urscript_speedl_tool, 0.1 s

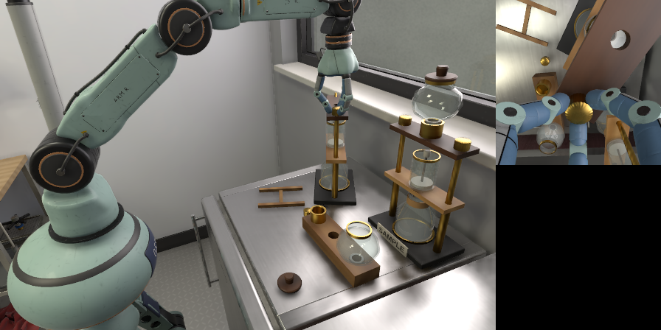R 199 291 789, 0 100 -1, 97 0 -24, 21, tips 0 -18 147, 18 7 147, -16 9 146. Base. Camera 589, -5 48 88, 99 11 0

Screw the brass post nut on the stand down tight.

speedl(in_tool([0.000, 0.000, 0.000, -0.02, 0.00, 0.17]), a=5)
rq_move(245)
set_thumb([0.000, 0.000, 0.000])
set_index([0.000, 0.000, 0.000])
set_middle([0.013, -0.004, -0.005])
set_base([0.000, 0.000, 0.00])
